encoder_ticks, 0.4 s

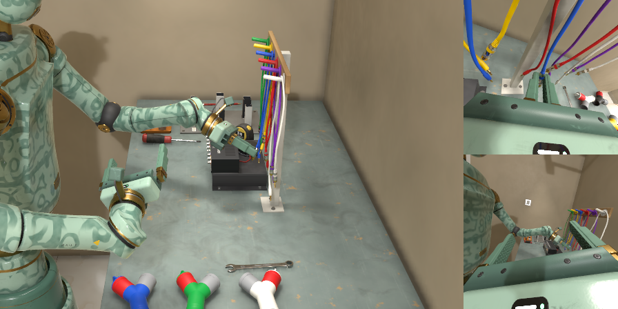R joints 65 84 -80 108 -8 81 -165, 389 -257 1136, 7 96 26, 91 -17 39, 110. L joints 40 17 -30 89 35 -51 -139, 674 108 963, 84 -38 -39, -27 -91 30, 10. Torso joints 332. Base. Camera 506 -1424 1759, 6 88 -46, 100 -5 3
2792,3005,1137,3282,1961,2970,169,110,2505,2236,1704,3065,2452,1469,472,10,332,0,0,2048

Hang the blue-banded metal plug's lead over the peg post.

2792,3005,1137,3282,1961,2970,169,110,2505,2236,1705,3067,2452,1467,473,27,332,0,0,2048
